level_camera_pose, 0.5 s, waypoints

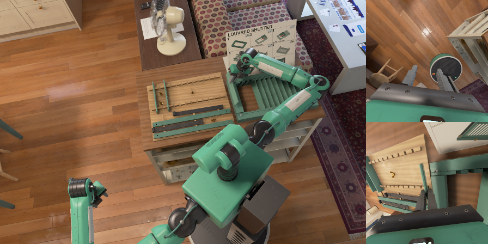R 154 1388 983, -40 91 -8, 90 40 15, 6. L -490 1235 272, 0 100 0, 68 0 73, 52. Base. Camera 1504, -9 88 46, 100 10 0
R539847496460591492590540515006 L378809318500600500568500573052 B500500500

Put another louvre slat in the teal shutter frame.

R580852493444582490581557513000
